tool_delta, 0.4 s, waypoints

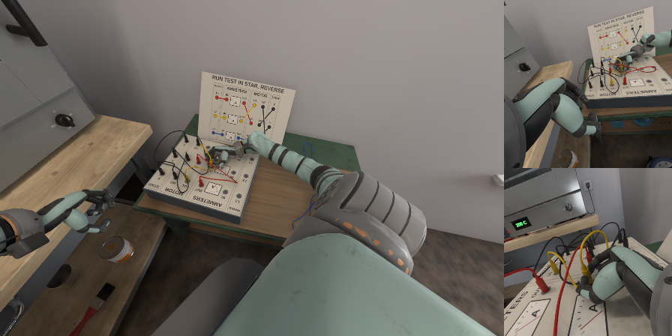R -104 515 400, -51 44 -74, -84 -7 53, 1, tips 16 29 89, 16 47 91, 5 38 53. L -262 384 145, 46 88 11, 24 0 -97, 11, tips 14 -22 90, 14 -57 92, 6 -36 62. Base. Head -46 46. Camera 609, 9 78 61, 99 -11 0

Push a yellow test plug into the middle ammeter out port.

R500499500500500500499t498499501i499503500m500499507 L500499500500500500499t500500500i500500500m500500500 B500500500 E500500
